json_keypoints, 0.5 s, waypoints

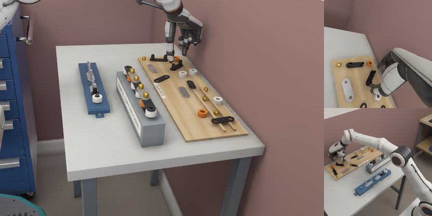R 815 209 913, 4 -7 -100, 77 64 -1, 46, tips 21 20 177, 22 113 178, 9 62 105, -14 57 94, -30 55 85. Base. Camera 373 -928 1392, 28 81 -51, 96 -28 8
{"arm": {"points": [810.0, 217.0, 1032.9, 789.4, 187.8, 913.7, 840.5, 229.9, 912.9], "thumb": [21.1, 19.8, 176.5], "index": [21.7, 112.6, 177.9], "middle": [8.9, 62.0, 105.1], "ring": [-13.8, 57.1, 93.5], "little": [-30.5, 55.1, 84.8]}, "base": [0.0, 0.0, 0.000]}

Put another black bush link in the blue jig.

{"arm": {"points": [807.6, 216.4, 1005.4, 788.1, 188.0, 885.8, 839.5, 229.2, 885.8], "thumb": [21.2, 20.1, 176.5], "index": [21.7, 112.7, 177.9], "middle": [9.1, 61.5, 104.7], "ring": [-13.9, 57.2, 92.8], "little": [-30.4, 55.8, 84.0]}, "base": [0.1, 0.1, 0.000]}
